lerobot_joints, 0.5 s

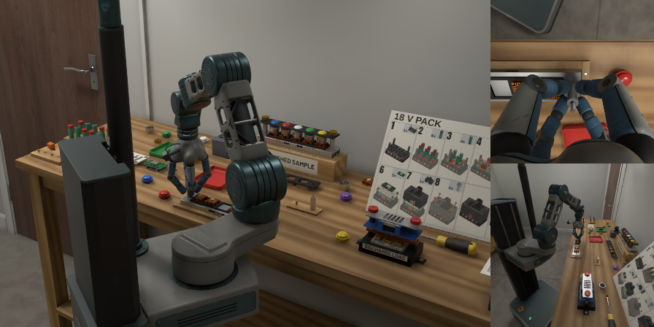R joints -17 -74 26 101 0 53 17, 208 448 54, 0 0 -100, 27 96 0, 19, tips 0 -19 157, 19 0 158, 0 19 157, -18 0 158. Torso joints 588. Base. Camera -407 -1153 875, 41 82 -40, 89 -45 0
{"j1.pos": -17.5, "j2.pos": -73.9, "j3.pos": 26.2, "j4.pos": 100.6, "j5.pos": -0.1, "j6.pos": 53.3, "j7.pos": 17.1, "grip.pos": 12, "thumb_x.pos": 0.0, "thumb_y.pos": -18.6, "thumb_z.pos": 157.3, "index_x.pos": 19.2, "index_y.pos": 0.0, "index_z.pos": 157.5, "middle_x.pos": 0.0, "middle_y.pos": 19.5, "middle_z.pos": 157.3, "ring_x.pos": -18.4, "ring_y.pos": 0.0, "ring_z.pos": 157.5, "t1.pos": 587.5, "forward.pos": 0.0, "left.pos": 0.0, "turn_left.pos": 0.0}

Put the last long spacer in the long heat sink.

{"j1.pos": -17.7, "j2.pos": -73.7, "j3.pos": 25.3, "j4.pos": 100.2, "j5.pos": -0.1, "j6.pos": 54.6, "j7.pos": 17.1, "grip.pos": 16, "thumb_x.pos": 0.0, "thumb_y.pos": -21.6, "thumb_z.pos": 157.3, "index_x.pos": 22.7, "index_y.pos": 0.0, "index_z.pos": 157.5, "middle_x.pos": 0.0, "middle_y.pos": 23.0, "middle_z.pos": 157.3, "ring_x.pos": -22.8, "ring_y.pos": 0.0, "ring_z.pos": 157.6, "t1.pos": 587.6, "forward.pos": 0.0, "left.pos": 0.0, "turn_left.pos": 0.0}
